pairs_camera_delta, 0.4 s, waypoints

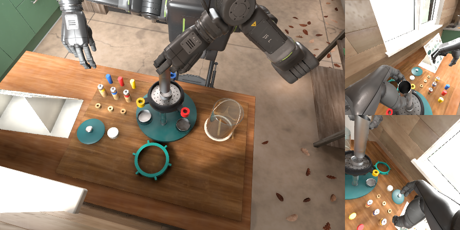R -273 -199 627, -1 45 89, 9 89 -44, 61, tips 15 9 125, 23 85 126, 6 85 126, -10 40 66, -21 39 59. L -21 -150 528, -38 12 91, 63 -69 36, 31, tips 15 -22 124, 24 -68 126, 6 -68 125, -10 -43 56, -22 -42 50. Base. Camera 755, 1 -45 -89

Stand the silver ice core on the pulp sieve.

R: position x=+1 y=+0 z=+0 thumb thumb_x=+0 thumb_y=+0 thumb_z=+0 index index_x=+0 index_y=+0 index_z=+0 middle middle_x=+0 middle_y=+0 middle_z=+0 ring ring_x=+0 ring_y=+0 ring_z=-1 little little_x=+0 little_y=+0 little_z=+0 | L: position x=+1 y=+3 z=+18 rotation rx=+0.0 ry=+1.2 rz=+2.2 grip=-14 thumb thumb_x=+2 thumb_y=-16 thumb_z=-3 index index_x=-1 index_y=+9 index_z=-2 middle middle_x=+0 middle_y=+6 middle_z=-2 ring ring_x=+0 ring_y=+0 ring_z=+0 little little_x=+1 little_y=+1 little_z=+1
